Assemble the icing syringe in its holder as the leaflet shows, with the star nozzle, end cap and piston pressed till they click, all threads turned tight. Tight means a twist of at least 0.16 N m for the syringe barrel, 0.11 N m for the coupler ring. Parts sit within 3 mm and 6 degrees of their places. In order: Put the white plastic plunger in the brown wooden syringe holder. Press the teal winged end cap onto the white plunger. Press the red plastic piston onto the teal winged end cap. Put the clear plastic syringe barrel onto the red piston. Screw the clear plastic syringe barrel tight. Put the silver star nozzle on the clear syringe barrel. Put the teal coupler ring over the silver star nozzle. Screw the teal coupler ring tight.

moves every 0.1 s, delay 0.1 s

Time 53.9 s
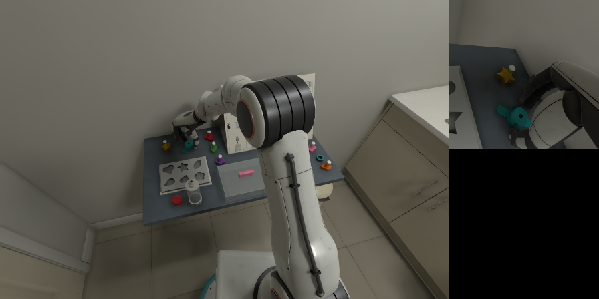C550 R459672408500600500419500558047t522533677i534601678m509602678r486557594l470555584e521549313 E502550

Rt500504500i500495500m500496500
Rt500504500i500495500m500496500
Rt500504500i500495500m500496500
Rt500504500i500495500m500496500
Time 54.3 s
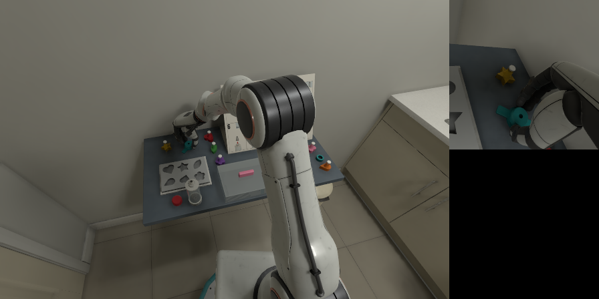C550 R459672408500600500419500558038t522537677i534595678m509598678r486557594l470555584e521549313 E502550

Rt499505500i500495500m500496500
Rt499501500i500494500m500496500
Ri500500499m500496500
Rt500500499m500495500
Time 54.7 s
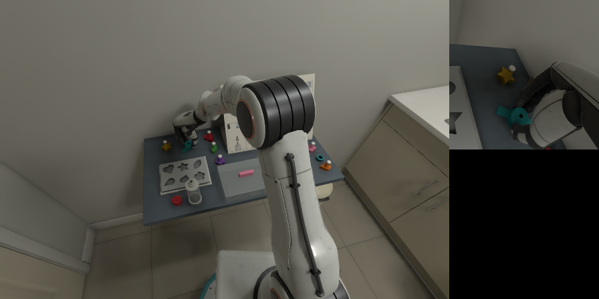C550 R459672408500600500419500558032t521538677i534591679m509593678r486557594l470555584e521549313 E502550

Rt501504499i499497499m500500499
Rt501514497i499492499m500497498r500501497l500500498
Rt502520495i499489498m500493497r500500496l501500496
R501494499t502519495r500500496l501501496
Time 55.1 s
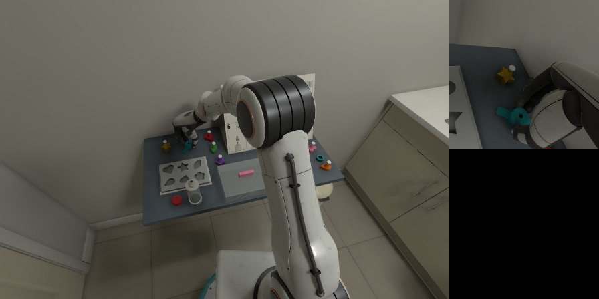C550 R459672408500600500419500558030t520540676i534590678m509592677r486557591l470555582e521549313 E502550

R501480499500502500500i498490497r500500496l501501496
R502464499500504500500t502518495i498489497m499492497r500500496l501501496
R504452499500506500500t503520495i498488497m499491497r500501496
R507449499500507500500t503523494i498487496m499490496r500501496l500501497
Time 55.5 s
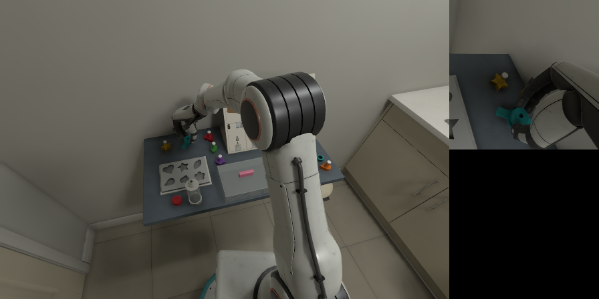C550 R460658408500600500422500562029t520541676i535590678m509591677r486557586l470557577e523544307 E502550

R510446499500508500500t504525493i497486496m500489496r500501496l500501497
R514447499499508500500r500501496l500501497
R519449499499508500500r499501497l500501497
R525450499500508499500r499501498l500501498
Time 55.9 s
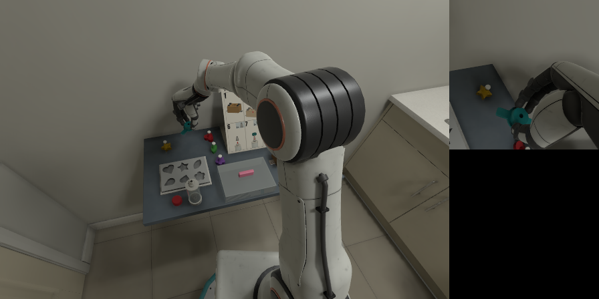C550 R465636408499600500430499572028t520541676i534590678m509591677r486558581l470558573e528538296 E502550

R532455499500508499500r499502498l500501499
R538459498499508500500
R544467498499508500500
R549475498500508499500
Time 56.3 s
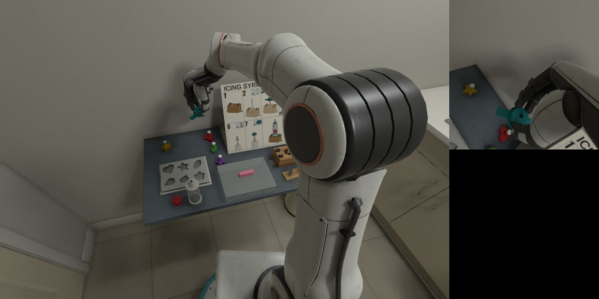C550 R480619408499600500439499580028t520541676i534590678m509591677r486560580l469559572e534533287 E502550

R553483497499508499500
R553490497499508499500
R555497497499508499500
R555502496499508499500
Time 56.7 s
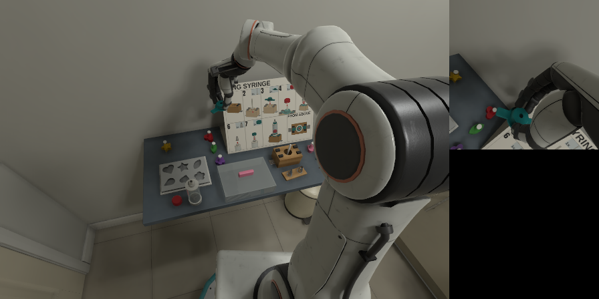C550 R500614407499600500449499586028t520541676i534590678m509591677r486560580l469559572e538531281 E502550

R555507496500508499500
R554511496500508499500
R554514495500509499500
R553517495500508499500
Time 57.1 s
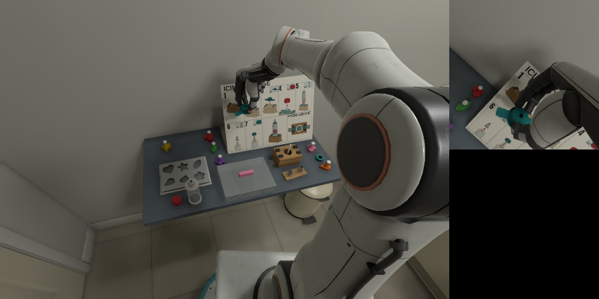C550 R527618406499600500462499592028t520541676i534590678m509591677r486560580l469559572e542530276 E502550

R550519495499508499500
R550522494499508499500
R549524493500508499500
R547525491500508499500
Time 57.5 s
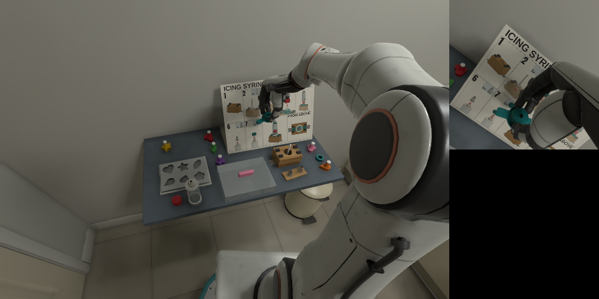C550 R546626404498600500471500596028t520541676i534590678m509591677r486560580l469559572e544530276 E502550

R546527489500508499500i498485495m499490497r500501499
R540526488500508499500
R530524487500507499500
R518518487500505498500
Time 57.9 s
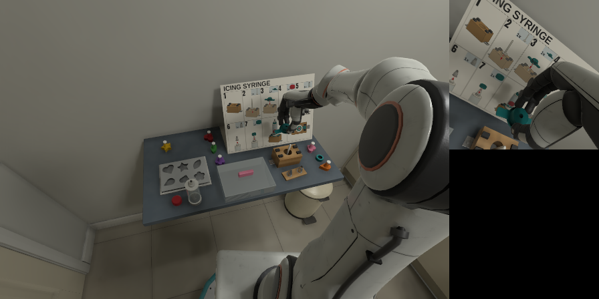C550 R564638399498600500483500599028t520541676i535590678m508591678r486561580l469559572e547531278 E502550

R508509492
hold
hold
hold
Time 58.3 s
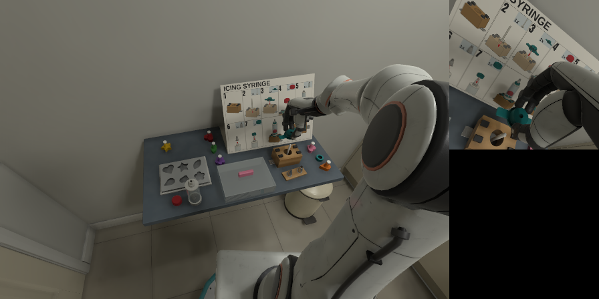C550 R568641397500600500486500599028t520541676i535590678m508591678r486561580l469559572e547530278 E502550

hold
hold
R499499500
hold
hold
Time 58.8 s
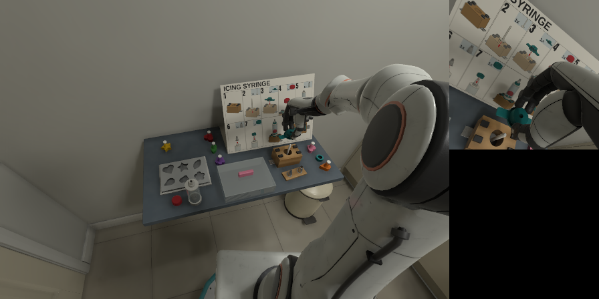C550 R567641397500600500486500599028t520541676i535590678m508591678r486561580l469559572e547530278 E502550

R501501490500502500500
R501503481500505500500
R501504478500506500500
R501507482500505500500
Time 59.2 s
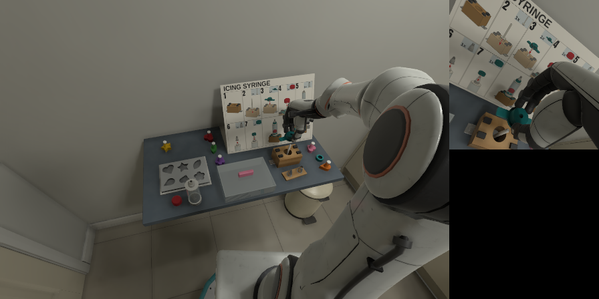C550 R568642393500600500490500599028t520541676i535590678m508591678r486561580l469559572e546530274 E502550

R500508489500503500500
R500506497
R500506500
R500507500
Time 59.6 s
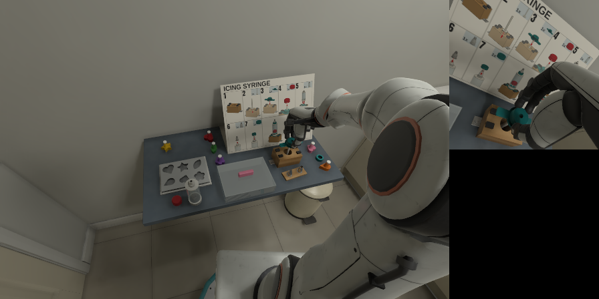C550 R568645389500600500495500600028t520541676i535590678m508591678r486561580l469559572e545529271 E502550

R500512499
R500517499t505524493i497484495m500491496
R501520499
R501519499
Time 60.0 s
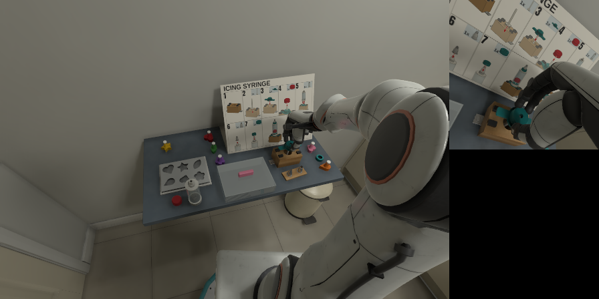C550 R568651389500600500495500600028t521541676i535590678m508591677r486561580l469559572e546530274 E502550

R500517499
R500513500
R499513499
R500515499
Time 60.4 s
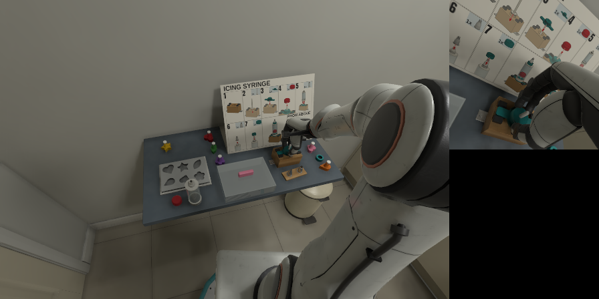C550 R568658389500600500494500600028t521540677i534589678m508590677r486561580l469559572e548531279 E502550

R500520498t502526492i498488496
R500523498
R500522497
R500521497
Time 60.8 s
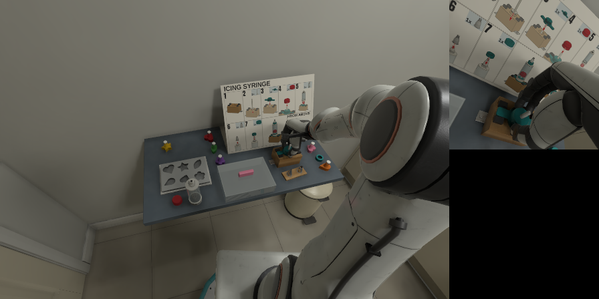C549 R568659390500600502495498600028t522538676i534587677m508588675r486561579l469559572e549531281 E502550

R500514497
R500507497
R500500498
R500495498
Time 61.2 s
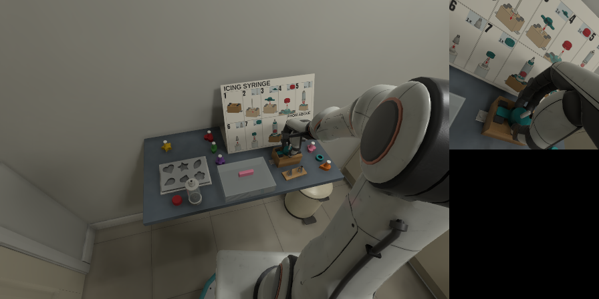C549 R568659389500600501495499600028t522539676i535588677m508589675r486561580l469559572e548531280 E502550

R500494499
Rm500490497
hold
hold
Rt501513497i498493498m500495498
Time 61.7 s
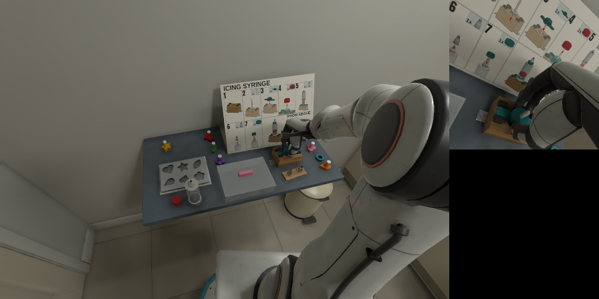C550 R568658389500600500495500600028t522540676i535589678m509590677r486561580l469559572e548531278 E502550

Rt500501500i500500501m500500499
Rt500499500i500501500m500501500
Rt500499500i500502500m500502500
Rt500499499i500502499m500502500
R500500498t500498500i500503500m500503500
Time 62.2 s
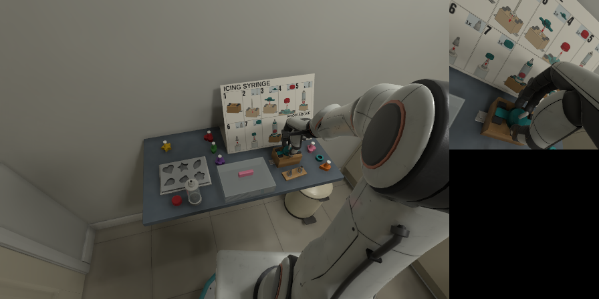C550 R568657389500600500495500600033t522537677i535591678m509592677r486561579l469559572e548531278 E502550

Rt500493500i500509500m500509501r500500504l501498504
Rt500494500i499509500r500498505l500498504
Rr500497510l501498508
Rm500502500l501498506
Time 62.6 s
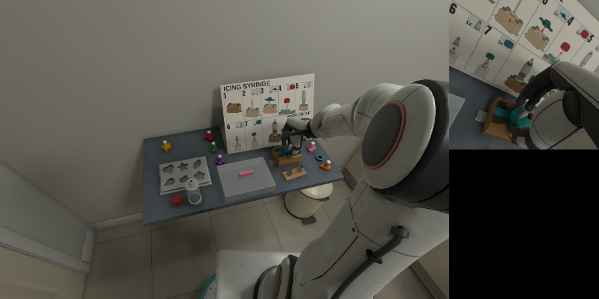C550 R568657389500600500495500600046t521532677i534599678m509600678r486560583l469557575e548531278 E502550

Ri500501500r500500505l500500504
Rr500500503l500500502
Rr500500503l500500503
hold
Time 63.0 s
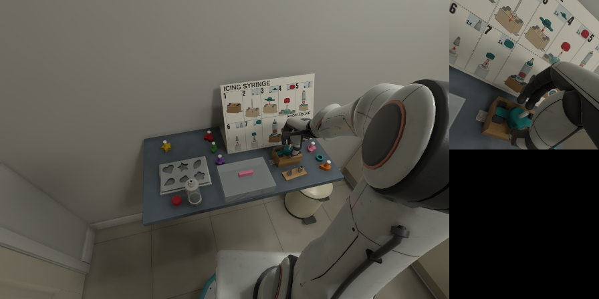C550 R568657389500600500495500600050t521531676i534602678m509602678r486558592l469556582e548531278 E502550

Rl501500502
R500498500
R500492500r500499501
R500480499
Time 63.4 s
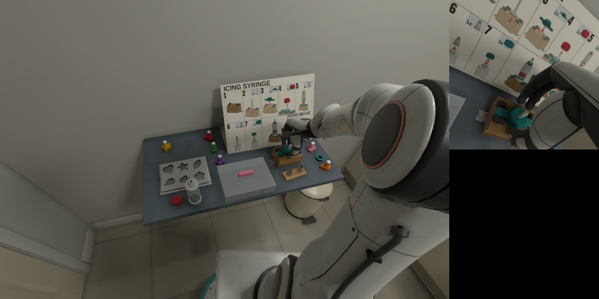C550 R568657389500600500495500600050t521531676i534602678m509602678r486558593l470556585e547530277 E502550

R500471499500499501500
R500468499500497501500
R494465496501491500500
R484461490503483500500
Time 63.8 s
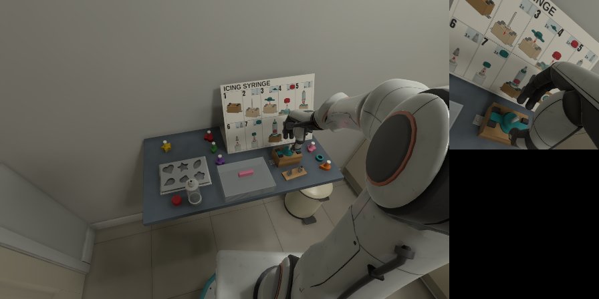C550 R567645388499600501491499600050t521531676i534602678m509602678r486557594l470556585e545529270 E502550

R474462484504477501500
R466469479504475501500
R460477477504475501500
R456482476504474501500
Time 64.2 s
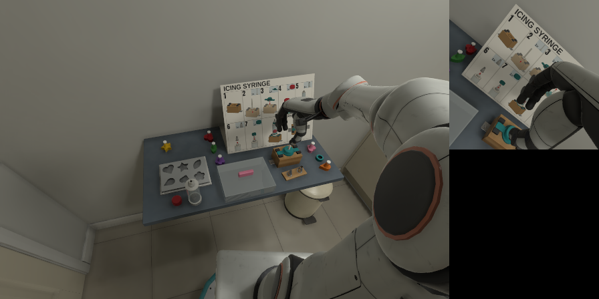C550 R555630382499600507458493590050t521531676i534602678m509602678r486557594l470556585e541528258 E502550

R454486474504474500500
R454490474504474500500
R453493473504474500500
R453495474504474499500
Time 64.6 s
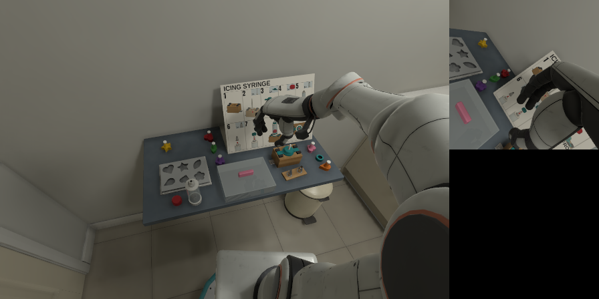C550 R535624371497599514426488567050t521531676i534602678m509602678r486557594l470556585e538529249 E502550

R453497474505474499500
R452498474505474499500
R452501474505474498500
R453502475505475497500
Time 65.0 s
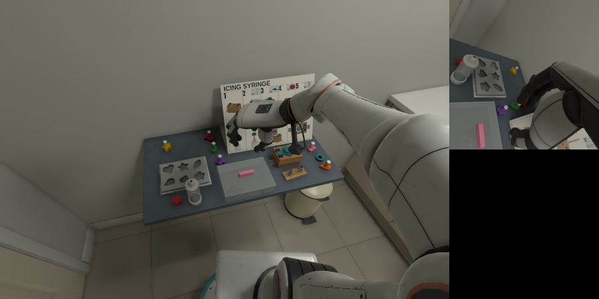C550 R514622360495598521406488533050t521531676i534602678m509602678r486557594l470556585e540530243 E502550

R452504474505474497500
R454506474505475497500
R453508474505475496500
R454509475505475496500
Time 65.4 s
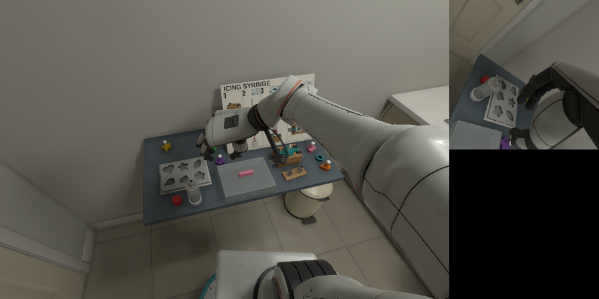C550 R494624349493596527400494495050t521531676i534602678m509602678r486557594l470556585e544530242 E502550

R453512475506474496500
R454514475506475495500
R455517475506475495500
R455520476506475495500
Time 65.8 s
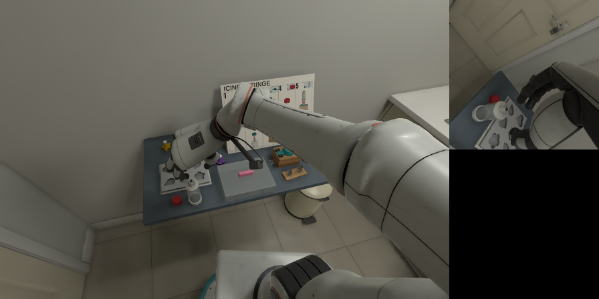C550 R474630338491594533409506459050t521531676i534602678m509602678r486557594l470556585e547529248 E502550

R457525478507475494500
R460529480507476493500
R464535482507476493500
R471541486507476493500
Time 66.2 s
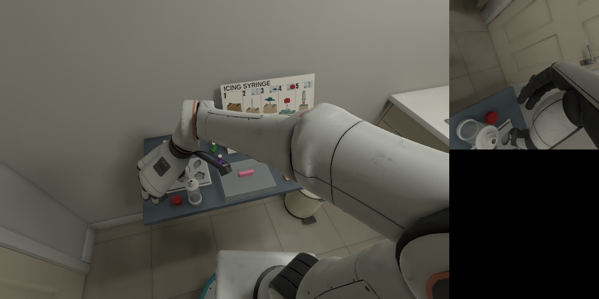C550 R457639331490592539428520433050t521531676i534602678m509602678r486557594l470556585e543528258 E502550

R481541492506479494500
R492537497505483495500
R499526499503488497500
R501512500501494499500
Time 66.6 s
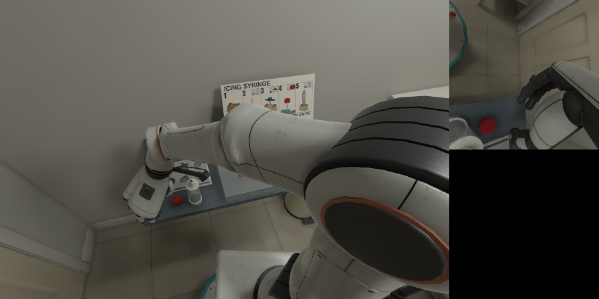C550 R448656327488589544455535418050t521531676i534602678m509602678r486557594l470556585e531530270 E502550

R500501500
hold
hold
R505501506495500499500t500501500
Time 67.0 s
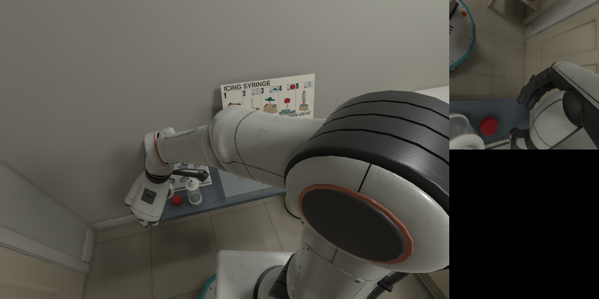C550 R448659327486589544459536416050t521531676i534602678m509602678r486557594l470556585e529530271 E502550

R509502512489500497500t500508499i499497500m500497499r500501497l500500498
R510504517485500495500t500502500i499500500m500499500r500500499l500499500
R511506519483501494500t500508499i500496500m500496500r500500498l500500498
R511509519482501494500t500497501i501500501m500501501r500500501l500500501
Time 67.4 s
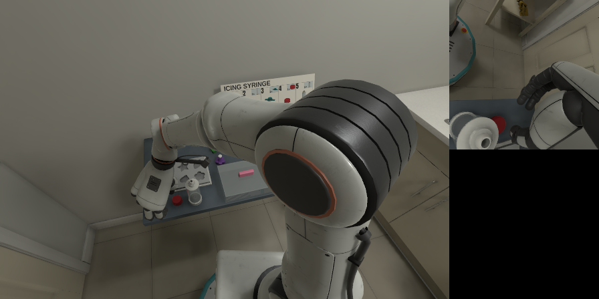C550 R451661332491595528461523411044t521535676i533601678m509600677r486557593l470555584e524532279 E502550

R510512518482500494500i501500500
R507515513485500495500
R505517509488500495500i500501500
R503519503493500497500l501500500
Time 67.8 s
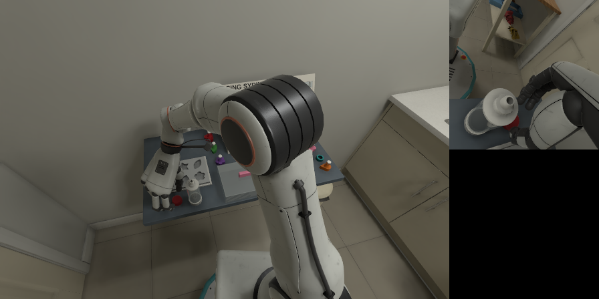C550 R455666337498600504462503408046t521533677i534600678m509601678r486557593l469556585e515541297 E502550

R501519500
R501512499
hold
hold
